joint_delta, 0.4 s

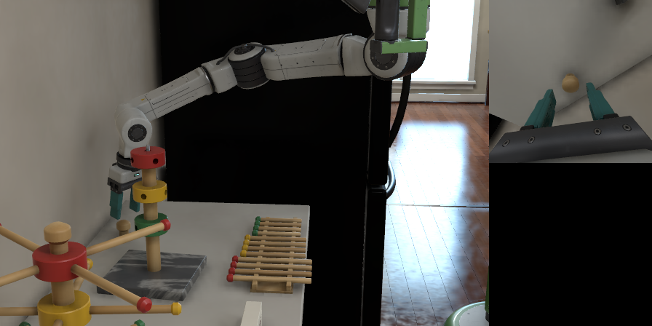R joints 49 84 -113 53 -92 61 -121, 929 -243 72, 14 -16 -98, 77 64 0, 56. Torso joints 452. Base. Camera 1017 1441 671, -22 -93 -28, -97 23 -1

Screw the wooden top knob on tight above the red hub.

R473453499419500474457460 B500500500
